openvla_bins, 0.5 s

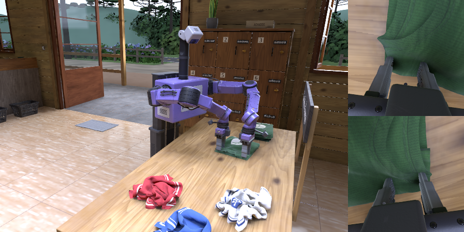R 279 185 1460, -4 97 25, -56 19 -81, 43. L 405 213 1376, -5 97 26, 56 -19 80, 44. Base. Camera 1414, 2 -96 -29

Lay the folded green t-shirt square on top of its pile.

128 128 128 127 128 129 106 128 128 129 128 128 129 105 128 128 128
